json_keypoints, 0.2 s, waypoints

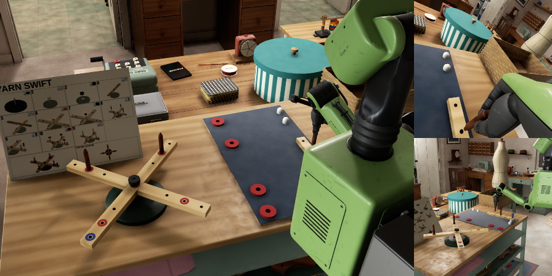R 521 -405 115, 1 0 -100, 53 -85 0, 2, tips 15 34 124, 16 57 126, 6 45 63, -10 42 56. Base. Camera -276 491 947, 68 -41 -60, -51 -86 1
{"arm": {"points": [520.3, -404.7, 234.7, 515.0, -395.5, 114.7, 526.8, -414.2, 114.8], "thumb": [14.9, 34.3, 124.4], "index": [16.1, 57.5, 125.5], "middle": [6.3, 45.3, 62.5], "ring": [-10.1, 42.4, 56.2]}, "base": [0.0, 0.0, 0.000]}

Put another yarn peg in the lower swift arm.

{"arm": {"points": [519.8, -404.7, 246.9, 514.9, -396.2, 126.9, 525.8, -413.4, 126.9], "thumb": [16.9, 49.3, 119.6], "index": [18.8, 44.1, 120.7], "middle": [6.2, 45.3, 62.3], "ring": [-10.0, 42.4, 56.1]}}
